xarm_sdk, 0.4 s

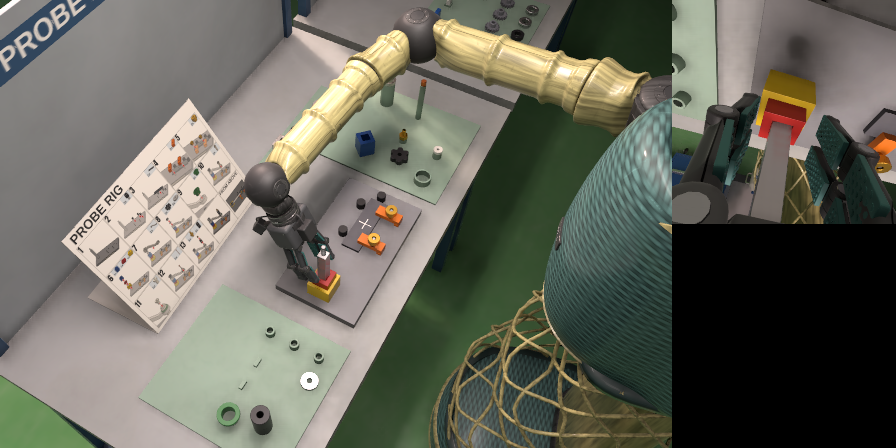R 645 81 105, -42 8 -90, -20 -98 0, 53. Base. Camera 401 727 1281, 16 -53 -83, -95 -31 1
arm.set_servo_cartesian([645.5, 81.0, 104.6, 180.0, 25.5, -11.3])
arm.set_gripper_position(400)
base.move(0.0, 0.0, 0.0)

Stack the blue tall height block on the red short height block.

arm.set_servo_cartesian([675.5, 19.2, 136.0, 179.8, 21.5, -17.9])
base.move(-0.1, 0.0, 0.0)
